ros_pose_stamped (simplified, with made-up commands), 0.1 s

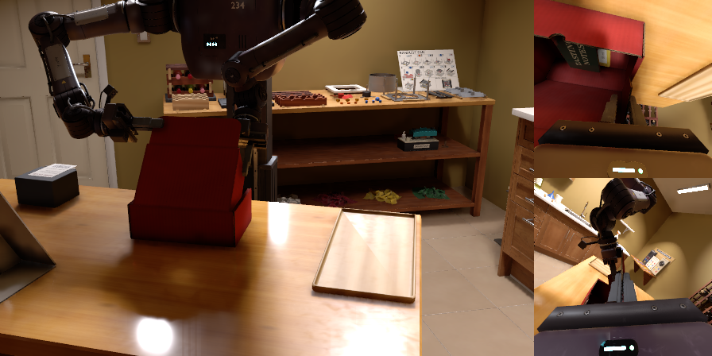R 412 -94 1150, -2 100 1, 74 1 67, 2. L 437 106 1057, 72 3 -69, -9 99 -5, 20. Base. Camera 1645 438 1445, -93 -20 -31, -21 98 0
right_pose: {position: {x: 0.4124, y: -0.0942, z: 1.1497}, orientation: {x: -0.278, y: -0.648, z: -0.645, w: 0.294}}
right_gripper: {position: 0.0021}
left_pose: {position: {x: 0.4370, y: 0.1062, z: 1.0569}, orientation: {x: -0.053, y: 0.919, z: -0.007, w: 0.391}}
left_gripper: {position: 0.0198}
base: {forward: 0.0000, left: 0.0000, turn_left: 0.000}

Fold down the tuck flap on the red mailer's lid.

right_pose: {position: {x: 0.4128, y: -0.0948, z: 1.1478}, orientation: {x: -0.279, y: -0.649, z: -0.643, w: 0.296}}
right_gripper: {position: 0.0000}
left_pose: {position: {x: 0.4322, y: 0.1069, z: 1.0612}, orientation: {x: -0.049, y: 0.919, z: -0.008, w: 0.390}}
base: {forward: -0.0001, left: 0.0001, turn_left: 0.000}
